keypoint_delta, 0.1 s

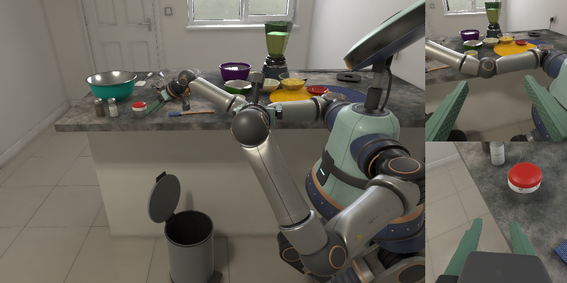R -259 470 1128, -70 66 27, 48 15 86, 39. L 120 286 699, 24 22 95, 97 -8 -23, 80. Camera 1434, -1 48 88, 100 1 0

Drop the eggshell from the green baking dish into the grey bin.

R530484537512511512519515496 L500500500
